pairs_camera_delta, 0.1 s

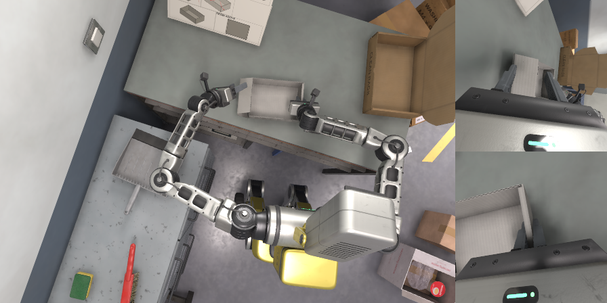R 305 -219 1250, 5 -52 85, 100 9 0, 9. L 41 -257 1166, 69 -45 57, 67 10 -73, 58. Base. Camera 1256, 1 -7 -100

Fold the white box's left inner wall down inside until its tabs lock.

R: position x=+0 y=+0 z=+3 rotation rx=+0.7 ry=+0.1 rz=+0.0 grip=-2 | L: position x=-3 y=+5 z=+17 rotation rx=-2.5 ry=+2.6 rz=-5.2 | base forward=+0 left=+0 turn_left=+0.0
